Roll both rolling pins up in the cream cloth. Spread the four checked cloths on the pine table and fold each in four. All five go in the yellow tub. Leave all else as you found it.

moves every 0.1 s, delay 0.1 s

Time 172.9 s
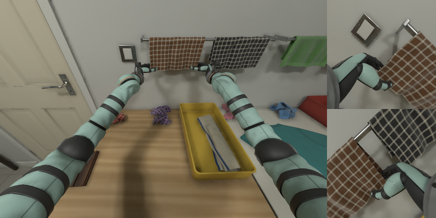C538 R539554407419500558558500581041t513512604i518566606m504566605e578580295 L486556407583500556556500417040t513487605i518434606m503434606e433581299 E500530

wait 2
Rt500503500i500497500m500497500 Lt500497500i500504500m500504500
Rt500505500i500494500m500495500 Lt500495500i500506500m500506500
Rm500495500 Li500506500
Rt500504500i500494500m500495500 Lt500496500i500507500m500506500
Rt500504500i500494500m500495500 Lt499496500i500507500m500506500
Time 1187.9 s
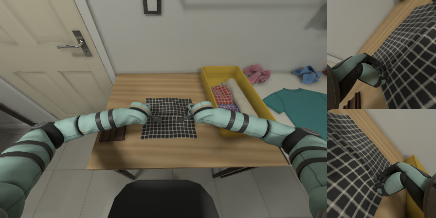C554 R532636336500600501502499600010t514531602i518552603m504556604e600588280 L479636337500600503498503400010t514469602i517449603m504444604e407590288 E500546

R500499499t499498501i500500501m500499500 L500501498t500502502i500500501m500502501
Rt499495502i500501501m500500501 L500501498t499505502
L500502499t499506502i500498501
R499500500t499496502i500502501
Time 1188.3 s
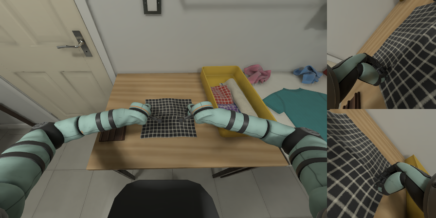C554 R532636336500600501502499600006t514532602i518550604m504553604e600588280 L479637337500600503499503400004t514466602i517451603m504449604e407590288 E500546

Rt500497501 Lt499505502i500498501
Rt500497501i500502501 L500503499499500500500t499506502i500497501
R500501499
Rt500497501m500500501 L500502499m500499501
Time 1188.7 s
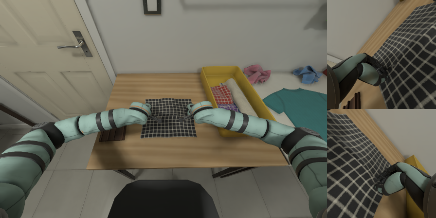C554 R532636336500600501502499600009t513530603i517550604m504553604e600588281 L479637338500600503499503400004t514467602i517451604m504449604e407590288 E500546

Rt500496501i500503501m500501501 Lt499507502i501496501m500498501
Rt500495501i500504501m500502501 Lt499508502i501495501m500496501
Rt500494501i500505501m500503501 Lt499509502i500494501m500495501
R500501500t500494501 Lt499510502
R500501500t500494501i500505501m500503501 Lt499511502i500495501m500496501
